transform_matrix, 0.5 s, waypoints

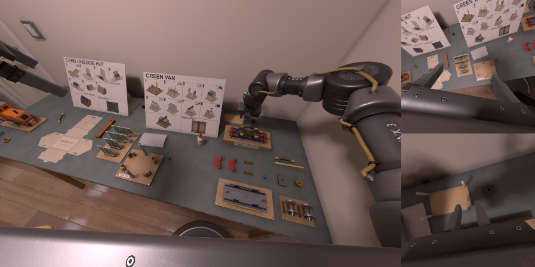R 708 -225 59, 41 -9 -91, -23 -97 0, 30. L 405 369 441, 51 -5 -86, -55 -79 -28, 110. Base. Camera 128 3 587, 64 3 -76, 4 -100 0
right matrix: 0.882 -0.225 0.415 0.708 -0.205 -0.974 -0.094 -0.225 0.425 -0.002 -0.905 0.059; gripper: 0.030
left matrix: 0.661 -0.548 0.512 0.405 -0.612 -0.789 -0.054 0.369 0.433 -0.277 -0.857 0.441; gripper: 0.110
base: 0.000 0.000 0.000

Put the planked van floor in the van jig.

right matrix: 0.881 -0.224 0.416 0.709 -0.204 -0.975 -0.093 -0.225 0.426 -0.003 -0.905 0.049; gripper: 0.000
left matrix: 0.661 -0.549 0.512 0.404 -0.612 -0.789 -0.054 0.369 0.433 -0.277 -0.858 0.441
